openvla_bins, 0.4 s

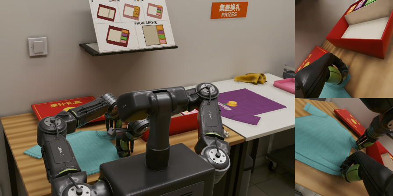R -96 231 1335, -3 93 38, -49 -34 80, 0, tips 16 44 122, 21 57 125, 4 55 124, -12 52 122, -27 54 110. L -133 159 1502, -3 92 39, -6 39 -92, 0, tips 16 -44 122, 21 -57 125, 4 -56 124, -13 -52 122, -27 -54 109. Base. Camera 731, 4 -93 -37

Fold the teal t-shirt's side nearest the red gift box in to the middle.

129 129 127 128 128 128 0 127 116 132 128 135 130 128 133 129 127 133 128 128 132 128 128 129 129 128 128 128 2 127 139 132 128 120 130 128 124 129 128 123 128 128 123 128 128 128 128
